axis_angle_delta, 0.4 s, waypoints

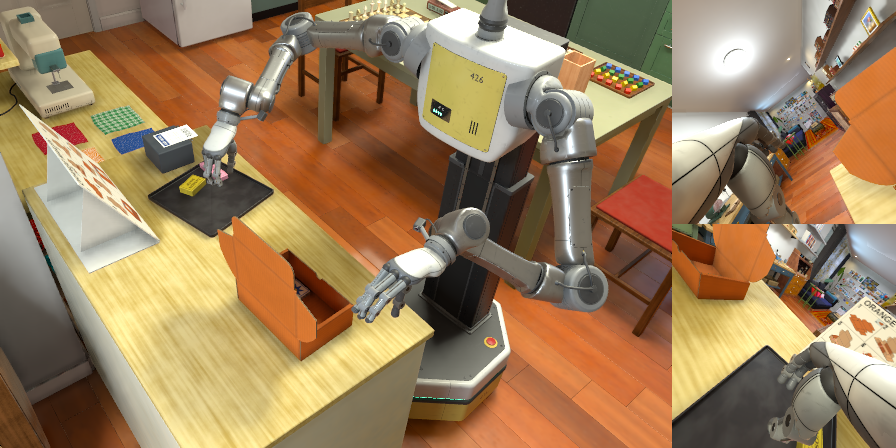R 544 -444 85, 0 1 -100, 94 34 1, 48, tips 13 19 134, 26 83 136, 7 83 136, -11 44 71. L 667 261 242, 62 -1 -79, -79 2 -62, 104, tips 9 10 133, 24 -110 136, 7 -112 135, -11 -113 131. Camera 1231 710 1096, -52 -53 -67, -74 68 4

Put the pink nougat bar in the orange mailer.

right position: -4.0 -12.1 -2.3; rotation: -0.01 0.00 -1.00 20.5; gripper: 4.9; thumb: 0.0 0.0 0.0; index: 0.0 0.0 0.0; middle: 0.0 0.0 0.0; ring: 0.0 0.0 0.0
left position: 0.0 0.0 0.0; rotation: 0.50 0.04 0.87 0.1; thumb: 0.0 -0.1 0.0; index: 0.0 -0.2 -0.1; middle: 0.0 -0.1 0.1; ring: 0.0 0.0 0.0
